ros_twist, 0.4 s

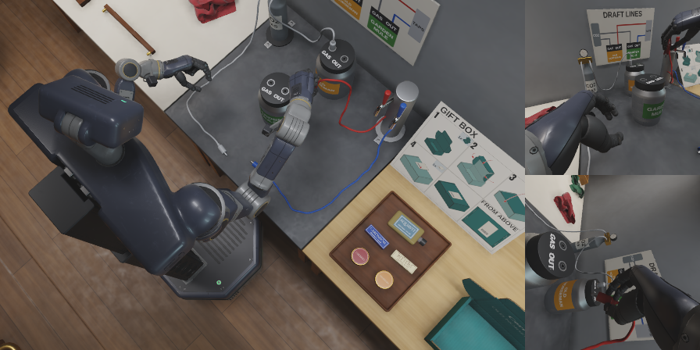R 563 -108 301, 65 -5 -75, 41 86 30, 10, tips 14 32 124, 22 59 124, 3 55 125, -10 43 56, -22 42 51. L 372 192 192, 22 -57 -79, -97 0 -26, 31, tips 15 -24 125, 24 -70 125, 6 -70 125, -10 -40 66, -22 -39 59. Base. Camera 89 -535 1556, 14 26 -96, 71 -70 -8

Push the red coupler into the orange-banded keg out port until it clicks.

right_twist: {linear: {x: 0.202, y: 0.056, z: 0.021}, angular: {x: -0.42, y: -0.38, z: 0.50}}
right_gripper: {position: 0.000}
right_thumb: {thumb_x: 0.006, thumb_y: 0.005, thumb_z: -0.003}
right_index: {index_x: 0.000, index_y: 0.000, index_z: 0.000}
right_middle: {middle_x: 0.000, middle_y: 0.000, middle_z: 0.000}
right_ring: {ring_x: 0.000, ring_y: 0.000, ring_z: 0.000}
right_little: {little_x: 0.000, little_y: 0.000, little_z: 0.000}
left_twist: {linear: {x: 0.000, y: 0.000, z: 0.000}, angular: {x: 0.00, y: 0.00, z: 0.00}}
left_gripper: {position: 0.031}
left_thumb: {thumb_x: 0.000, thumb_y: 0.000, thumb_z: 0.000}
left_index: {index_x: 0.000, index_y: 0.000, index_z: 0.000}
left_middle: {middle_x: 0.000, middle_y: 0.000, middle_z: 0.000}
left_ring: {ring_x: 0.000, ring_y: 0.000, ring_z: 0.000}
left_little: {little_x: 0.000, little_y: 0.000, little_z: 0.000}
cmd_vel: {linear: {x: 0.000, y: 0.000}, angular: {z: 0.000}}
